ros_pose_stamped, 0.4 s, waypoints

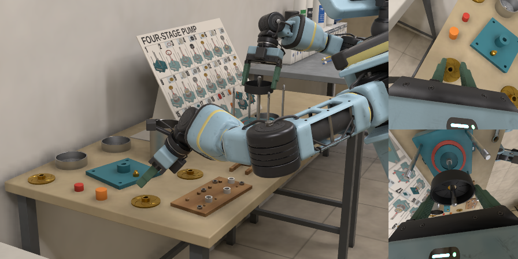R 548 -177 193, 0 43 -90, -100 0 0, 95. L 586 434 64, 64 16 -75, 23 -97 -1, 33. Base. Camera -226 1583 638, 48 -82 -30, -87 -50 0
right_pose: {position: {x: 0.5479, y: -0.1773, z: 0.1930}, orientation: {x: -0.688, y: 0.691, z: 0.158, w: 0.156}}
right_gripper: {position: 0.0948}
left_pose: {position: {x: 0.5858, y: 0.4344, z: 0.0636}, orientation: {x: -0.929, y: -0.106, z: -0.352, w: 0.043}}
left_gripper: {position: 0.0326}
base: {forward: 0.0000, left: 0.0000, turn_left: 0.000}

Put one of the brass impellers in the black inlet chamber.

right_pose: {position: {x: 0.5472, y: -0.1777, z: 0.1064}, orientation: {x: -0.691, y: 0.689, z: 0.159, w: 0.152}}
right_gripper: {position: 0.0848}
left_pose: {position: {x: 0.5861, y: 0.4340, z: 0.0647}, orientation: {x: -0.929, y: -0.107, z: -0.352, w: 0.043}}
base: {forward: -0.0003, left: 0.0003, turn_left: 0.000}
